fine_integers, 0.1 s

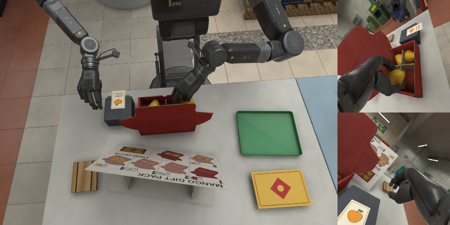R 418 -381 161, 57 0 -82, 82 0 57, 13, tips 15 33 124, 24 61 126, 6 61 125, -10 41 66, -21 39 60. L 398 -46 129, 10 -6 -99, -50 86 -10, 42, tips 15 -17 124, 24 -72 125, 6 -75 125, -10 -42 56, -22 -41 51. Base. Camera 799 -112 894, -40 0 -92, 8 100 -3
41758,-38108,16104,18756,18703,5893,1273,1468,3318,12442,2430,6131,12587,612,6050,12526,-978,4072,6555,-2143,3873,5968,39769,-4582,12936,-8010,29470,-1237,4209,1493,-1677,12422,2365,-7246,12504,616,-7527,12515,-1046,-4226,5624,-2181,-4093,5111,0,0,0

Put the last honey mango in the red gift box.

41749,-38063,16125,18744,18704,5897,1291,1467,3327,12442,2432,6154,12594,610,6023,12527,-981,4078,6561,-2122,3869,5972,39308,-6596,12103,-7817,29630,-1406,2764,1569,-3674,12022,2260,-6315,12316,610,-6607,12200,-1021,-4211,5620,-2135,-4093,5101,-4,11,0
